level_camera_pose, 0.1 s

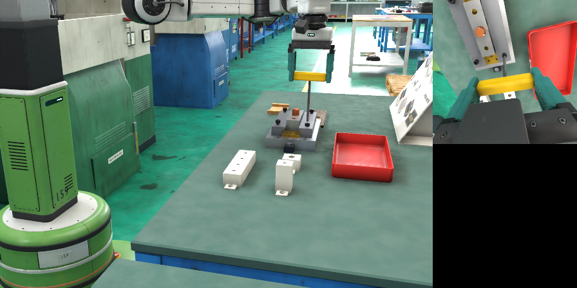R 238 210 1188, 0 100 0, 95 0 -31, 83. Base. Camera 398, 0 31 95, 100 1 0
R559553547500600500595500469083 B500500500

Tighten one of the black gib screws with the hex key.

R560554547500600500595500468073
